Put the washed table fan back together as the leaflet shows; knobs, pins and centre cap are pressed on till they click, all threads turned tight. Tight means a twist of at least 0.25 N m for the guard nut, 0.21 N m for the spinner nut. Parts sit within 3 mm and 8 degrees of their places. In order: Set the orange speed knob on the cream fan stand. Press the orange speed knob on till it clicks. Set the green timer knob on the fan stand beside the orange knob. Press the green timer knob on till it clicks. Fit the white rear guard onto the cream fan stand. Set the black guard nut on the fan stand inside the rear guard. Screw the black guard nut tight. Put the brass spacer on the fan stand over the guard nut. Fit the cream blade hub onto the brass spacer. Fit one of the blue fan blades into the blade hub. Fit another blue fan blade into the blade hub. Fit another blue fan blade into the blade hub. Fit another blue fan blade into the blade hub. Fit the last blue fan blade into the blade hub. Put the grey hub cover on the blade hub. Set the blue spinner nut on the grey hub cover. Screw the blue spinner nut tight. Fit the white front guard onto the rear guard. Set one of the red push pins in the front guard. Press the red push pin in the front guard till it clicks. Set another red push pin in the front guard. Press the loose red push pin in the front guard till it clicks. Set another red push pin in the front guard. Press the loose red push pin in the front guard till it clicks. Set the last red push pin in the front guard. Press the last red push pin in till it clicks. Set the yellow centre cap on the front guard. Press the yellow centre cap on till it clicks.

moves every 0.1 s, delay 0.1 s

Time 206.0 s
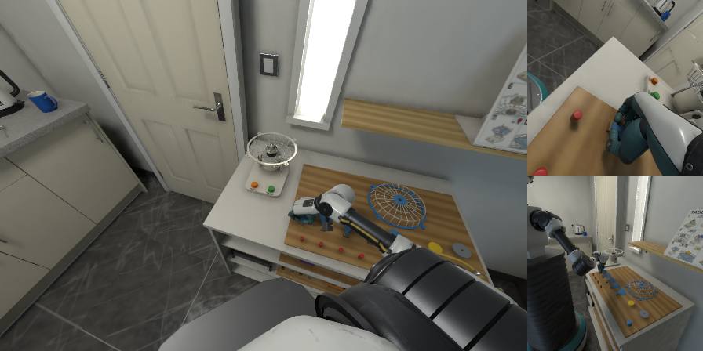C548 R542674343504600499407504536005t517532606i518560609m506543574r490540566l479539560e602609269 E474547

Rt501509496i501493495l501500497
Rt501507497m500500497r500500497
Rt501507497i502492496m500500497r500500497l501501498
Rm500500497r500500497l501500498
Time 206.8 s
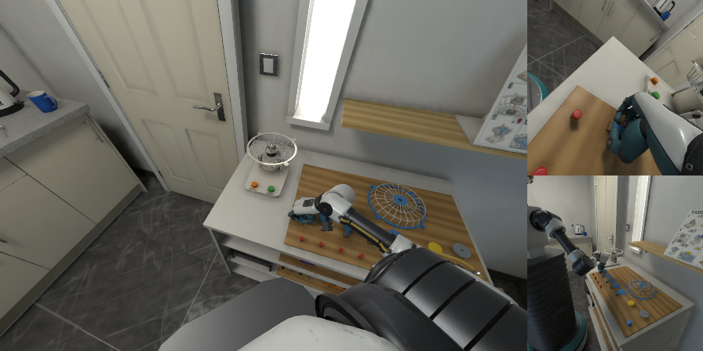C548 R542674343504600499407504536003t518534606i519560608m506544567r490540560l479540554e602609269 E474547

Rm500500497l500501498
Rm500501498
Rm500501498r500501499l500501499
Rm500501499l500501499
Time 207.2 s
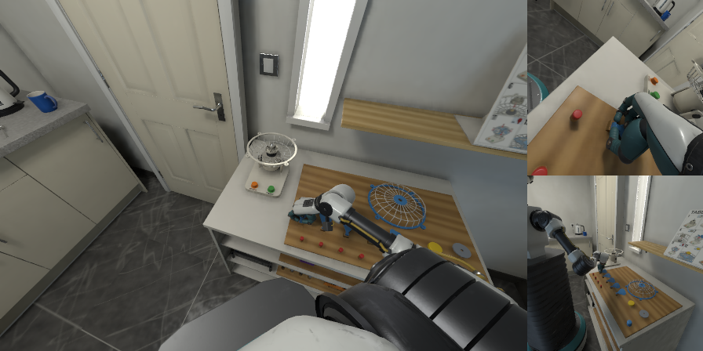C548 R542674343504600498407504536003t518534606i519560608m506545563r490542557l478542551e602609269 E474547

Rr499501499
Rr499501499
Rr499501499
Rr500501499
hold
hold
hold
hold
hold
hold
hold
hold
hold
hold
hold
hold
hold
hold
Ri501491495
hold
hold
hold
Rt501506497
hold
Rt501506498
hold
hold
Ri501492495
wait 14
R499498500
R499497500
hold
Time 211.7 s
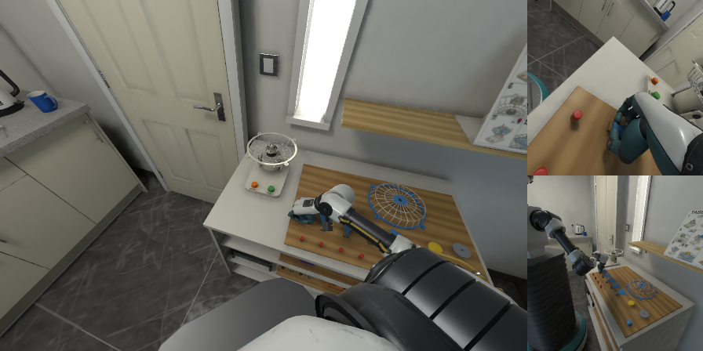C548 R542674343504600498407505536004t517534606i518560608m506545563r490543556l478542551e602609269 E474547

R499496500
R499494499t501507496i501495498
R499488499
R499479500
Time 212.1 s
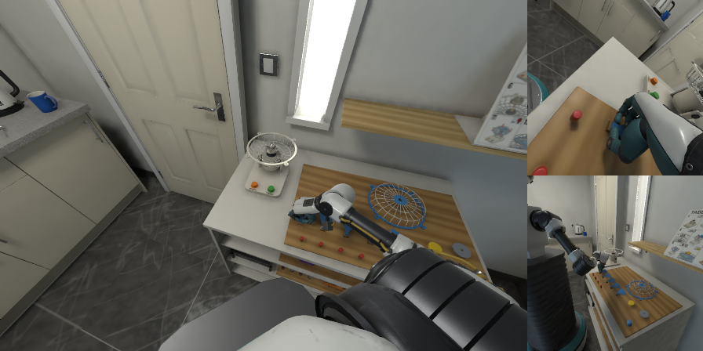C548 R542673343504600499407504536002t518535606i519558606m506545563r490543556l478542551e604607270 E474547

R499467502t500507497i501494497
R498458505500501499500
R494456514500505499500
R490458525500509499500
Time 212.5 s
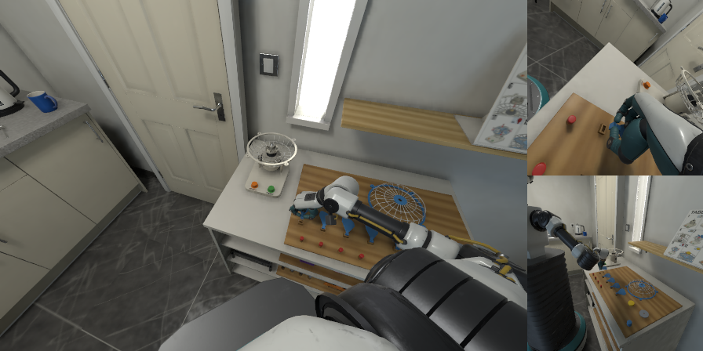C548 R542661344505600499407505537001t517535606i519558607m506545563r490543556l478542551e612593278 E474547

R487462535500513499500
R487465540500514499500
R486467542500514499500
R487468542500514499500
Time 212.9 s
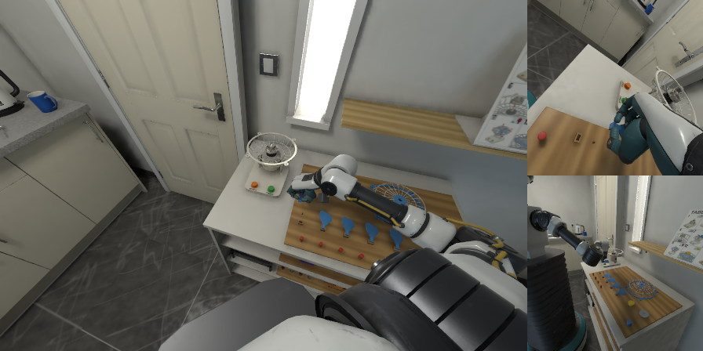C548 R538649355506600498413506549001t517535606i519558607m506545563r490543556l478542551e607598282 E474547

R486468543500515499500
R486470544500515499500
R486474545501515498500
R485477546501515498500
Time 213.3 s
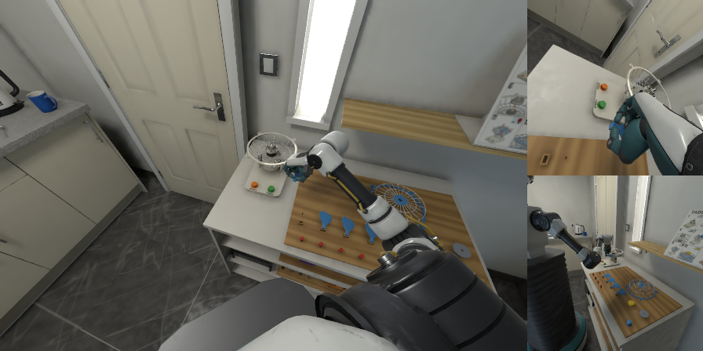C548 R533636373506600496425507566001t517535606i519558607m506545563r490543556l478542551e582614295 E474547

R485481548500517498500
R485485549500518498500
R485491550500518498500
R484495550501518498500
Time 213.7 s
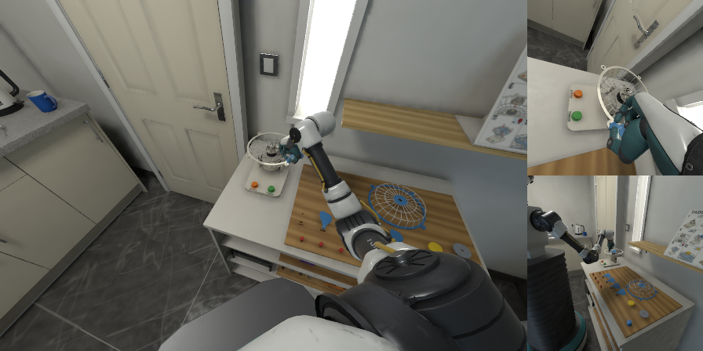C549 R528630390507600494441509581001t517535606i519558607m506545563r490543556l478542551e557614308 E474547

R485497550501518498500
R486498549501517498500
R487498545501516498500
R489499538501513498500
